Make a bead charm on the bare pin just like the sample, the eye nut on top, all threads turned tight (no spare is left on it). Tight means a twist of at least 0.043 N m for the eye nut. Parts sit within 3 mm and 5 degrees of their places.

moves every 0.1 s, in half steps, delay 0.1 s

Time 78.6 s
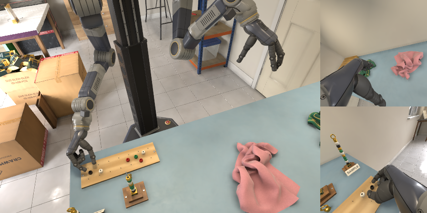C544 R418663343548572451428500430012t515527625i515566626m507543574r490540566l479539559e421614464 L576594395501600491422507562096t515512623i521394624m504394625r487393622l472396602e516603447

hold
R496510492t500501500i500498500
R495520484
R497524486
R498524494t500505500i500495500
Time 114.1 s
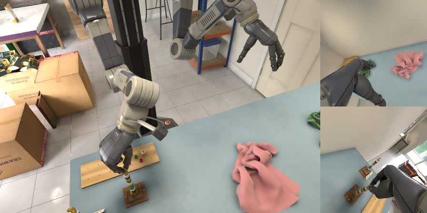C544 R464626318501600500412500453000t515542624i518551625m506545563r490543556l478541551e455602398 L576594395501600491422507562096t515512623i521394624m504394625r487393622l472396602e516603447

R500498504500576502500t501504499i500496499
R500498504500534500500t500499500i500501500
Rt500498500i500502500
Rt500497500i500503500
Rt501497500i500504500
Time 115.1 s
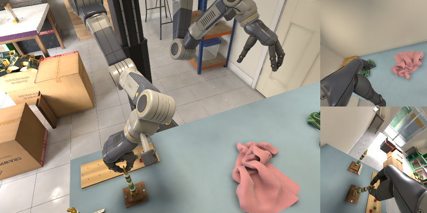C544 R464626318500600500401500483000t515537624i517556625m506545563r490543556l478541551e460595392 L576594395501600491422507562096t515512623i521394624m504394625r487393622l472396602e516603447

R498500504500406500500i499510501m500499508r500498507l501498505
R498498504500398500500t500495500l500499503
R500498504500396500500i499502500m500500505r500500503l500500502
R500500502500398500500r500500502l500500502
R500500502500398500500m500500502r500500502
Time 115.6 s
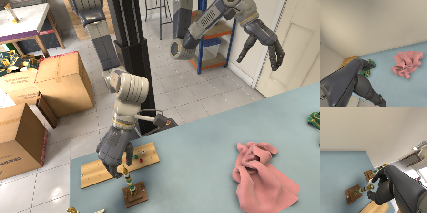C544 R464626319500600501462501408014t515526624i516568625m506543572r490541564l479539557e445610407 L576594395501600491422507562096t515512623i521394624m504394625r487393622l472396602e516603447

R498500502500398500500m500500502l500500502
R498500502498398500500
R498498502500398498500r500499501l500500502
R498498502500396498500t500504500i500496500
R500500502500396498500t500505500i500495500
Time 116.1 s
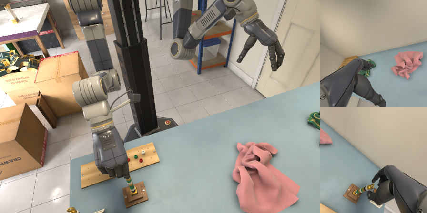C544 R464626319499600500555500417014t515526624i515567625m507543574r490540566l478539560e436611406 L576594395501600491422507562096t515512623i521394624m504394625r487393622l472396602e516603447

R500500500502398500500t500502500i500499500
R500498502502396500500t500504499i500496499m500500499r500500499l501500499
R498498502502396498500t500502500i500497500m499500500r500501500l501500500
R498498502500398498500
R498496504500424498500t500502501i500497501m500500501r500500501
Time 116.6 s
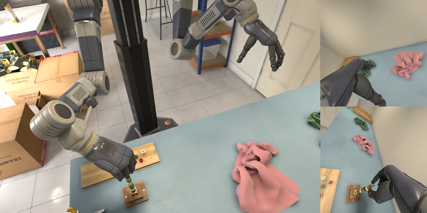C544 R464626318500600500600500500006t515531624i516562625m506543574r490541566l479539560e431598387 L576594395501600491422507562096t515512623i521394624m504394625r487393622l472396602e516603447

R500496504500466500500t499503500i500496500
Ri500495500
Rt500504500i501495500
Ri500495500
Rt501503501i501495500
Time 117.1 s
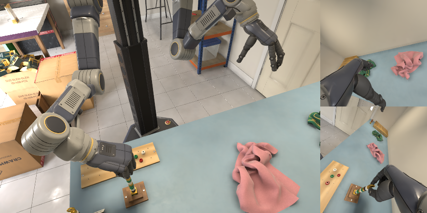C544 R464626318500600500599500515000t515535624i516557626m506543575r490540566l479539560e430595383 L576594395501600491422507562096t515512623i521394624m504394625r487393622l472396602e516603447

Rt500504500i501495499
Rt500505500
R500498504500528500500t500502499
R500498504500570500500t501505498i501494498m500500499r500500499l500500499
R502500504500594500500t501507497i501492497m500500497r500500497l500500498
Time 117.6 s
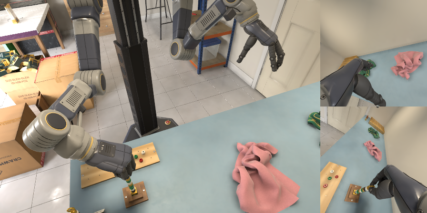C544 R464626318500600500599500489000t515538624i517552625m506543574r490540566l479539560e431600389 L576594395501600491422507562096t515512623i521394624m504394625r487393622l472396602e516603447

R502498504500602500500i501493498l500500497
R500498504500604500500m500500497r500500497
R500500502498602500500t502506498m500500497r500500497l500500497
R502500502498602500500t503507498i501494497m500500497r500500497
R502500502500602500500t503508498i501492497m500500497r500500497l501501498
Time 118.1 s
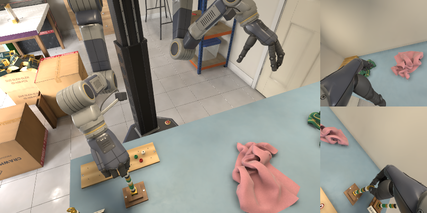C544 R464626319500600500547500412000t515539624i517550625m506543570r490540561l479539556e436612407 L576594395501600491422507562096t515512623i521394624m504394625r487393622l472396602e516603447

R502500502500602502500t503509497i501492497m500500497r500501497l501501498
R500500502500604502500
R500500502500604500500t502510497i501491497m500500497r499501498l500501498
R502500502500604500500
R502500502502604502500t503510497m500500497r499501498l500501498
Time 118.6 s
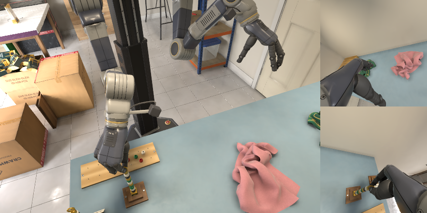C544 R464626319501600500462500408000t515540624i517550625m506543566r490541558l479540553e443611408 L576594395501600491422507562096t515512623i521394624m504394625r487393622l472396602e516603447

R500500502502602502500e553452445
R500500502502602502500
R500500502502604500500m500501499r500501499l500501499
R502498504502576500500
R502498504502534502500
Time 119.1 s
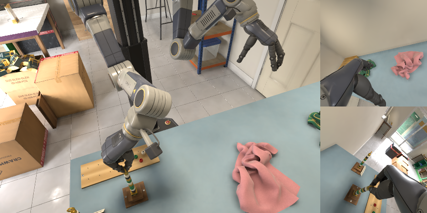C544 R464626318500600500402500482000t515540624i517550625m506544563r490542556l478542551e459595393 L576594395501600491422507562096t515512623i521394624m504394625r487393622l472396602e516603447

hold
hold
Ri501492497m500501500r500501499
Rt502505499i501496499
Rt500499500i500501500m500499500r500499500
Rt500498500i500502500m500499500r500499501
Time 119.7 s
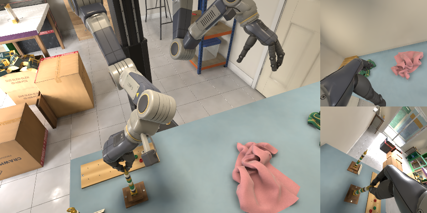C544 R464626319500600500401500486000t515539624i517550625m506545563r490543556l478542551e460594392 L576594395501600491422507562096t515512623i521394624m504394625r487393622l472396602e516603447

Rt500497500i499503500
Rt500496500i499504500
Rt501495500i499508500m500500502r500499502l500499502
Rt500497500m500499504r500499504l500499503
Rt501500500m500499508r500499503l501498506
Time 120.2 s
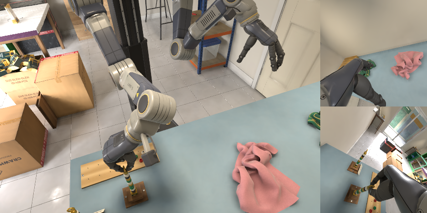C544 R464626319500600500401500486001t515534624i516556625m507544564r490541557l478541552e460594392 L576594395501600491422507562096t515512623i521394624m504394625r487393622l472396602e516603447

Rt500501500r500499506l500499504
Rt500499500i499502500l500500503
R498500502500472500500t500492500i499508500m500501503r500500504l500500502
R498500502500430500500i499508500m500500502r500500502
R498498504500406500500m500500502r500500502
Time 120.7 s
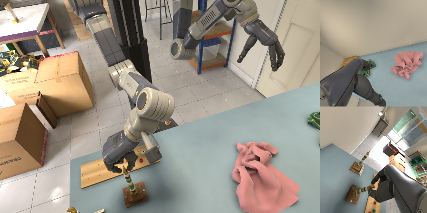C544 R464626318500600501408500461011t515528624i515565625m507544572r490540565l478540558e456600396 L576594395501600491422507562096t515512623i521394624m504394625r487393622l472396602e516603447

R500498504500398498500m500500502l500500501
R500498504500398500500
R500498502500398500500l500499501
R500500502500398500500
R498500502500396500500l501499501
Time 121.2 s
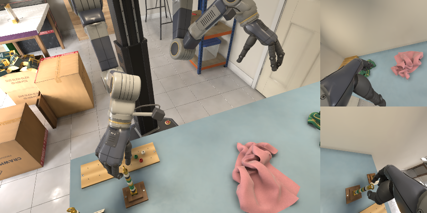C544 R464626319500600501480501402014t515526624i515568625m507544574r490540566l478539559e442611408 L576594395501600491422507562096t515512623i521394624m504394625r487393622l472396602e516603447

R498500502500396498500
R498500502500398498500
R498500502500398498500t500505500i500496500
R498498502500398498500
R500498500500398498500i500496500
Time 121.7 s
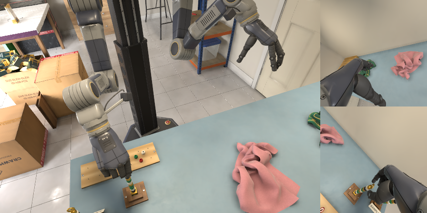C544 R464626319500600500570500429010t515529624i515565625m507544574r490540566l479539560e434610403 L576594395501600491422507562096t515512623i521394624m504394625r487393622l472396602e516603447

R500498502502396500500t500504500i500496500
R498498502502396500500t500503500i500496500
R498498502502396500500t500504500i501495500
R500496504500424498500t500504500i501495500
R500496504500468498500t500504500
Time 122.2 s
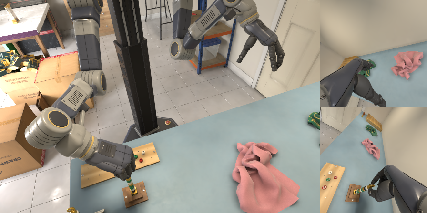C544 R464626318500600500599500511002t515535624i516559625m507544574r490540566l479539560e430596384 L576594395501600491422507562096t515512623i521394624m504394625r487393622l472396602e516603447

Rt500503499i500496499m500500499l500500499
R500498504500500500500t500502500i500498500m499500500l500501500
Rt500504500i500496500l500501500
R500498502t500503501l500500501
Rt500504500i501496500
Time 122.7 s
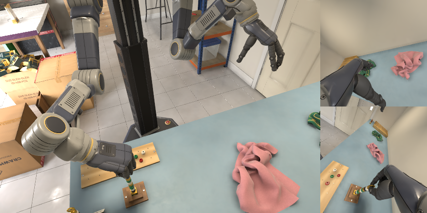C544 R464626318500600500599500514000t515539624i516555626m506544574r490540566l479540560e430595383 L576594395501600491422507562096t515512623i521394624m504394625r487393622l472396602e516603447

Rt500501499i500498499l500499500
Rt501505498i501494498m501500499r500500499l500500499
Rt501509496i501490496m501500497r500500497l501500497
R500498504500526500500t502511496i502490496
R502500502500570500500m500500497r500500497l501501497
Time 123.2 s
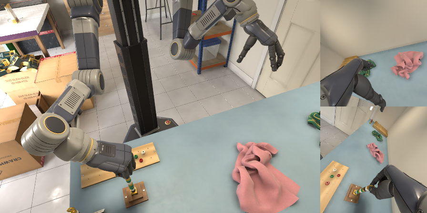C544 R464626318500600500599500512000t515541624i517552625m507544572r490540564l479539558e430595383 L576594395501600491422507562096t515512623i521394624m504394625r487393622l472396602e516603447

R502500504500596500500m500500497r500500497l501500497
R500500506500602500500m500500497r500500497
R500500504500604502500m500500497r500500497l500500498
R502500502500602502500
R502500502498602500500m500500497r500501497l500500498
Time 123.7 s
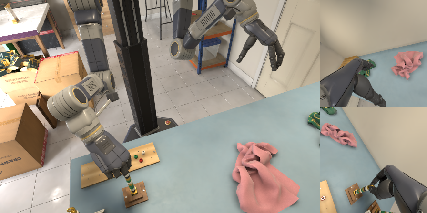C544 R464626319500600501563501423000t515541623i517551624m507544568r491540560l479540554e434610404 L576594395501600491422507562096t515512623i521394624m504394625r487393622l472396602e516603447

R502500502498604500500
R502500502500604502500m500500497l500501498
R502500502500602502500
R502498502500602502500m500501498r499501499
R502498502500604502500
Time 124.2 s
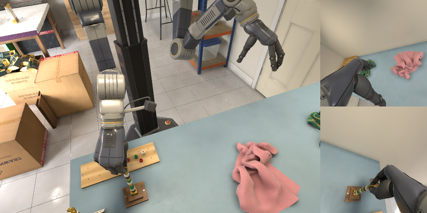C544 R464626319501600501471501404000t515541623i517551624m507544564r490541557l479541552e443611408 L576594395501600491422507562096t515512623i521394624m504394625r487393622l472396602e516603447

R500498500500604502500m500501499r499501499l500501499
R500498502500604502500
R502498502500604502500
R502498502500602500500t503509497i501494498r500501500
R500498504500574500500t501504499i500497499
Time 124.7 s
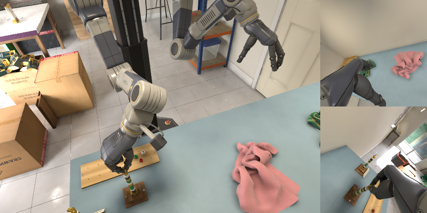C544 R464626318501600499404500471000t515541623i517551624m507545563r490542556l478542551e458598395 L576594395501600491422507562096t515512623i521394624m504394625r487393622l472396602e516603447

R500498504502534502500t500499500i500500499r500499500
Rt500498500i500501500r500499500
Rt500497500i500503500
hold
hold
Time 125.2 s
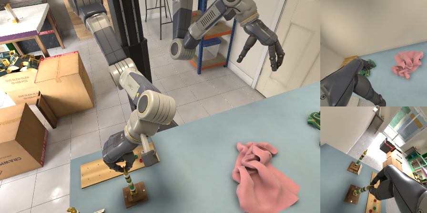C544 R464626319500600500401500486000t515538624i517554624m507545563r490541556l478542551e460594392 L576594395501600491422507562096t515512623i521394624m504394625r487393622l472396602e516603447

Rt500499500i499503500m500500502r500500502l500499501
Ri499502500
R500498502500472498500t501490501i499511501m500501504r500500503l500499501
R500498502500430498500t501489501i499511501m500499506r500499503l501499505
R498498504500404500500i499510501m500500504r500499506l500500504
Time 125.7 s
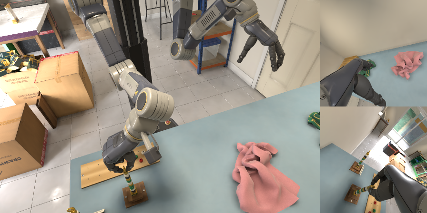C544 R464626318500600501408501462008t515530625i516563625m507545568r490541559l478540553e457600396 L576594395501600491422507562096t515512623i521394624m504394625r487393622l472396602e516603447

R498498504498398500500l501499503e439558549
R498500504498398500500m500500502r500500504l500500502
R500500502500398500500
R500498502500398500500r500500502l500500502
R500500502500398500500m499500502
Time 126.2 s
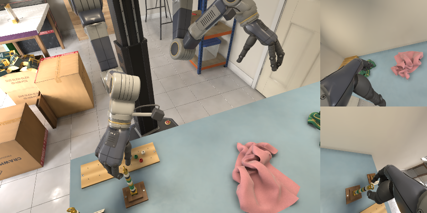C544 R464626319500600501480501402015t515526625i515567626m507544571r490540565l478540558e442612408 L576594395501600491422507562096t515512623i521394624m504394625r487393622l472396602e516603447

R500500502500396500500
R498498502500396500500t500502500i500499500m500499503l501499501
R498498502500398498500t500506500i500495500m500499502
R498500502502398498500
R498500500500396498500t499506500i500494500
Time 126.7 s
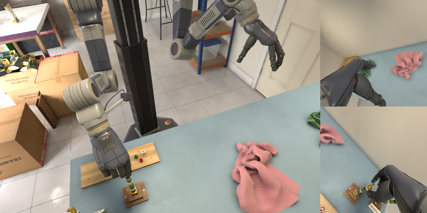C544 R464626319499600500570501429008t515531625i515564626m506543574r490540566l479539559e434610403 L576594395501600491422507562096t515512623i521394624m504394625r487393622l472396602e516603447

R500498502500396498500t500502499i500498499
R500498502502398500500t500506498i501493498m500500499r500501499
R500498502502398500500t500504500i500495500m500501500r500501500
R498496504502424498500t500502500i500498500m500500499
R498496504500466498500t500505499i500496499m500500498r500500498l500501499
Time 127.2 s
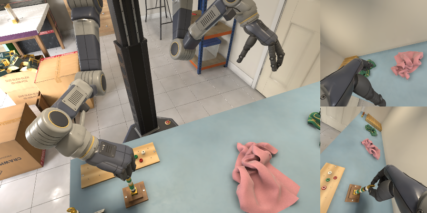C544 R464627318500600500599500511000t515536624i516557625m506544574r490541566l479539559e430596384 L576594395501600491422507562096t515512623i521394624m504394625r487393622l472396602e516603447

Rt500501500i500499500m500500501r500499500l500500501
Rt500502500i500498500m500500501l500501500
Rt501505499i501495499m500500498r500500498l500500498
Rt501509497i502490497r500500497l501500497
Rt500499501i500503501m500500501r500500501l500500501
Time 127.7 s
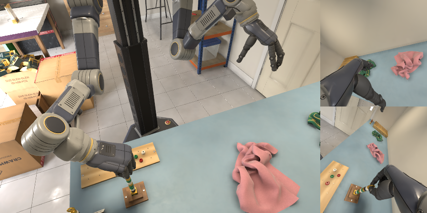C544 R464626319500600500599500514000t515541623i517553624m506544572r490540564l479539557e430595383 L576594395501600491422507562096t515512623i521394624m504394625r487393622l472396602e516603447

Rt500501500i500501500m500500502r500500502l500500502
Rt501504499i500497499m500500499r500501500l500501500
Rm500500497r500500497l500500497
R502498502500528500500m500500497r500500497
R502498502500570502500m500500497r500500497l500500498
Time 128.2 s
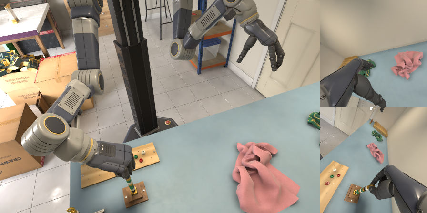C544 R464626318500600500600500506000t515541623i517553624m506544571r490540563l478539556e430597385 L576594395501600491422507562096t515512623i521394624m504394625r487393622l472396602e516603447

R500500504500594502500t500504499m500500497l500501498
R500500506498602500500m500500497r500501498
R502498504498602500500
R502498502500602500500t501505499
R502500500500604500500i501496498r500501499
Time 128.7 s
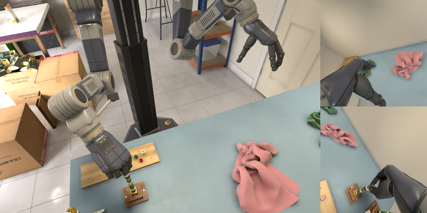C544 R464626319500600501563501423000t514541624i517553624m506544567r490541560l478540554e434611404 L576594395501600491422507562096t515512623i521394624m504394625r487393622l472396602e516603447

R502500502498604500500t502506498i501494498m500500499r499501498l501500499
R502500502498602500500t502507497i501493498m500500498l500501498
R502500502500602502500t502508497i501493498m500500497r500501498
R500500502500602502500t502509497r500501498l500501498
R500500502500604502500i501493497m500501498r500501498
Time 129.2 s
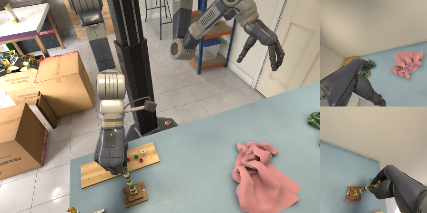C544 R464626319501600500471500404000t515542623i517552624m506544565r490542558l478541552e442611408 L576594395501600491422507562096t515512623i521394624m504394625r487393622l472396602e516603447

R502500502500604502500
R502500502502604502500
R500498502502604500500
R500498502502602500500
R502498502500574502500
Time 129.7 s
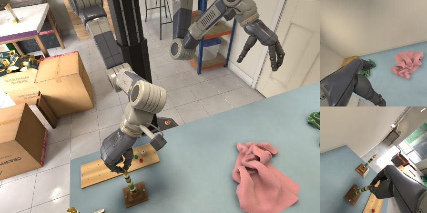C544 R464627318501600500404501471000t515542623i517551624m506545564r490543556l478542552e458598395 L576594395501600491422507562096t515512623i521394624m504394625r487393622l472396602e516603447

R502498504500534502500
hold
hold
hold
Rt502508497i501494498m500500499l500500499
